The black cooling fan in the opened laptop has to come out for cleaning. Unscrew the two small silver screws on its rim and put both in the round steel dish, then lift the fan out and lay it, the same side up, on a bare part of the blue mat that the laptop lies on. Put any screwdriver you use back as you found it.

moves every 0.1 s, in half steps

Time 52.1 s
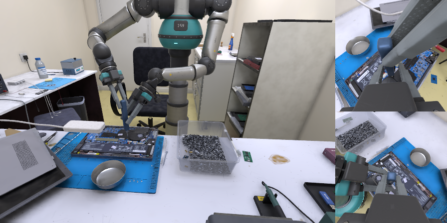C528 R456577397537582457424500435019e409517485 L457595397447571453434500575036e549547455

R500502500
hold
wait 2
R500502502
hold
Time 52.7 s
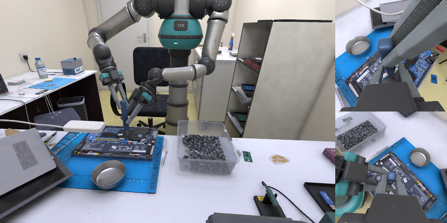C528 R456577397537582457424500435019e409517485 L457595397447571453434500575036e549547455

hold
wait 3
R498500500
hold
hold
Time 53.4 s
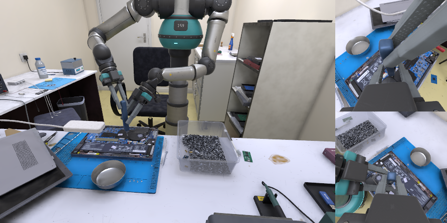C528 R456578397537582457424500435019e409517485 L457595397447571453434500575036e549547455

R500500500
hold
hold
R500496500
R500494500
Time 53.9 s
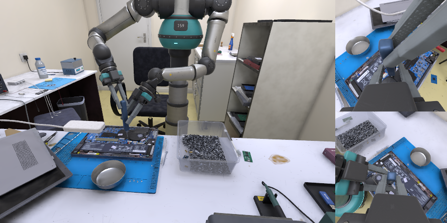C528 R456577397537582457424500435019e409517485 L457595397447571453434500575036e549547455

R500492500
R500492500
hold
hold
hold
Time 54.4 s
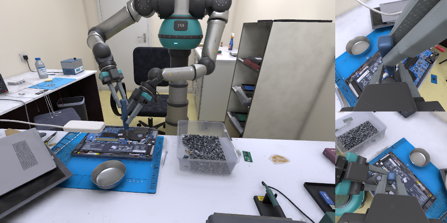C528 R456576397537582457424500435019e409516485 L457595397447571453434500575036e549547455

R501500498 L501500498
R501502498
R501502498 L503500497
R501502498 L501502498
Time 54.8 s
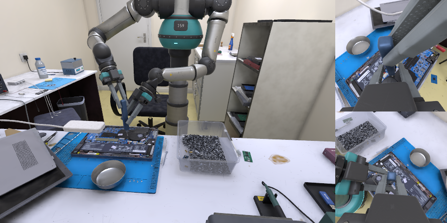C528 R457577397537582457424500435019e409517485 L457595397447571453434500575036e549547455

hold
hold
L500498500
hold
L500500500500500500464
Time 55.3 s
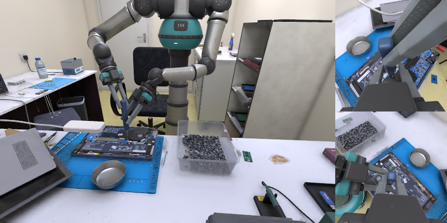C528 R457577396537582457424500435019e409517485 L457595397447571453434500575036e549547455

hold
hold
hold
hold
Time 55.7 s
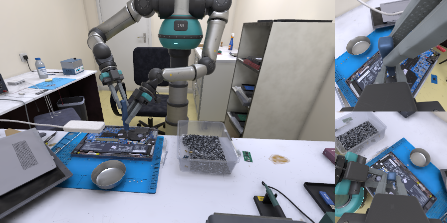C528 R457577396537582457424500435019e409517485 L457595397447571453434500575019e549547455

hold
hold
hold
hold
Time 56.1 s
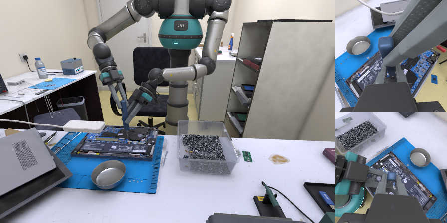C528 R457577396537582457424500435019e409517485 L457595397447571453434500575019e549547455

hold
hold
hold
hold
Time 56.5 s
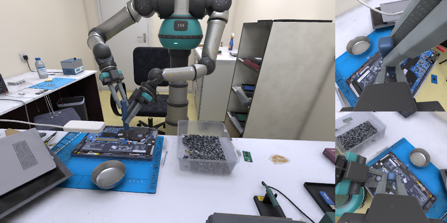C528 R457577397537582457424500435019e409517485 L457595397447571453434500575019e549547455

hold
hold
hold
hold
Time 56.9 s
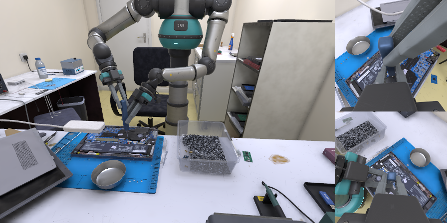C528 R457577396537582457424500435019e409517485 L457595397447571453434500575019e549547455

hold
hold
hold
hold
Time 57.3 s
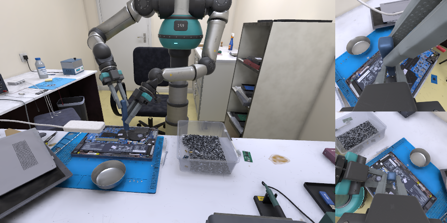C528 R457577396537582457424500435019e409517485 L457595397447571453434500575019e549547455

hold
hold
hold
hold
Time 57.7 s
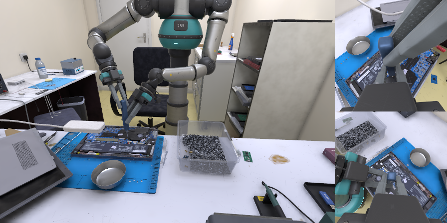C528 R457577396537582457424500435019e409517485 L457595397447571453434500575019e549547455

hold
hold
hold
hold
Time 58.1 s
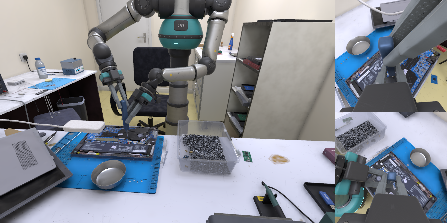C528 R457577396537582457424500435019e409517485 L457595397447571453434500575019e549547455

hold
hold
hold
hold
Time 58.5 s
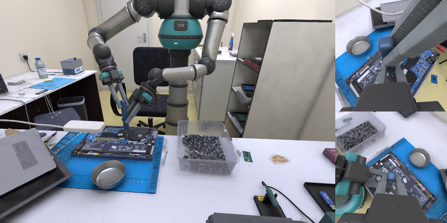C528 R457577396537582457424500435019e409517485 L457595397447571453434500575019e549547455

hold
hold
hold
hold
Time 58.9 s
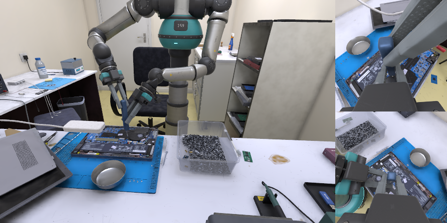C528 R457577396537582457424500435019e409517485 L457595397447571453434500575019e549547455

hold
hold
hold
hold
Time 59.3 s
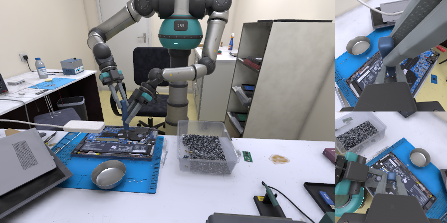C528 R457577396537582457424500435019e409517485 L457595397447571453434500575019e549547455

hold
hold
hold
hold
